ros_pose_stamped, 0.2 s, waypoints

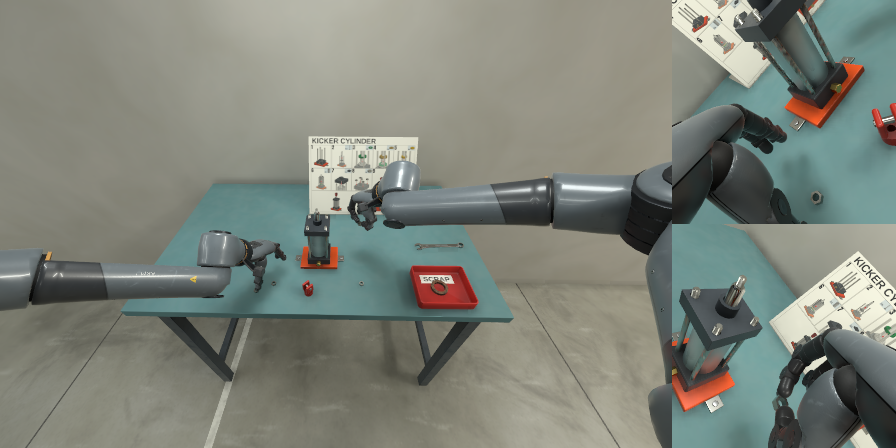R 651 -72 170, -1 1 -100, 90 45 0, 2, tips 17 32 107, 25 56 109, 6 45 63, -14 43 56. L 566 194 64, 0 0 -100, -93 36 0, 96, tips 17 11 122, 29 -105 124, 6 -105 125, -13 -41 66. Base. Head 0 42. Camera 134 0 634, 74 0 -67, 0 -100 0
right_pose: {position: {x: 0.6505, y: -0.0716, z: 0.1702}, orientation: {x: -0.526, y: -0.850, z: -0.004, w: 0.006}}
right_gripper: {position: 0.0017}
right_thumb: {thumb_x: 0.0171, thumb_y: 0.0325, thumb_z: 0.1071}
right_index: {index_x: 0.0248, index_y: 0.0561, index_z: 0.1089}
right_middle: {middle_x: 0.0056, middle_y: 0.0452, middle_z: 0.0629}
right_ring: {ring_x: -0.0136, ring_y: 0.0428, ring_z: 0.0564}
left_pose: {position: {x: 0.5656, y: 0.1936, z: 0.0639}, orientation: {x: -0.564, y: 0.825, z: 0.000, w: 0.002}}
left_gripper: {position: 0.0960}
left_thumb: {thumb_x: 0.0166, thumb_y: 0.0110, thumb_z: 0.1224}
left_index: {index_x: 0.0289, index_y: -0.1047, index_z: 0.1240}
left_middle: {middle_x: 0.0056, middle_y: -0.1048, middle_z: 0.1247}
left_ring: {ring_x: -0.0131, ring_y: -0.0406, ring_z: 0.0665}
base: {forward: 0.0000, left: 0.0000, turn_left: 0.000}
head: {pan: 0.001, tilt: 0.733}

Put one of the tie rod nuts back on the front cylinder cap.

right_pose: {position: {x: 0.6927, y: -0.0386, z: 0.1860}, orientation: {x: -0.500, y: -0.866, z: -0.004, w: 0.006}}
right_gripper: {position: 0.0000}
right_thumb: {thumb_x: 0.0183, thumb_y: 0.0389, thumb_z: 0.1045}
right_index: {index_x: 0.0238, index_y: 0.0492, index_z: 0.1050}
right_middle: {middle_x: 0.0056, middle_y: 0.0452, middle_z: 0.0628}
right_ring: {ring_x: -0.0135, ring_y: 0.0428, ring_z: 0.0563}
left_pose: {position: {x: 0.5655, y: 0.1937, z: 0.0638}, orientation: {x: -0.564, y: 0.826, z: -0.001, w: 0.002}}
left_thumb: {thumb_x: 0.0167, thumb_y: 0.0112, thumb_z: 0.1227}
left_index: {index_x: 0.0287, index_y: -0.1042, index_z: 0.1249}
left_middle: {middle_x: 0.0056, middle_y: -0.1049, middle_z: 0.1247}
left_ring: {ring_x: -0.0133, ring_y: -0.0405, ring_z: 0.0659}
head: {pan: 0.002, tilt: 0.733}
